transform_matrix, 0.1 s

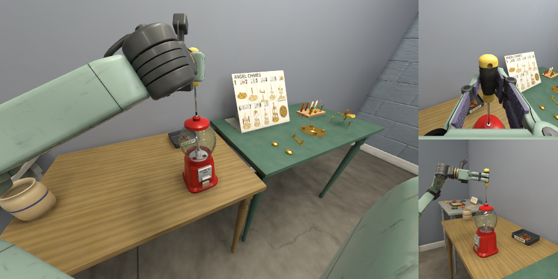R 631 -260 474, 79 -60 -11, -61 -79 -1, 31. Base. Camera 230 -49 521, 70 -46 -55, -55 -83 0
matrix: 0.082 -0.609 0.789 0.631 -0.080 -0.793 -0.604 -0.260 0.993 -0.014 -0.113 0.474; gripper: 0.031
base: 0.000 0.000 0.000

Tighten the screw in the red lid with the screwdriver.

matrix: 0.076 -0.713 0.697 0.632 -0.096 -0.701 -0.707 -0.259 0.992 -0.013 -0.122 0.470; gripper: 0.019
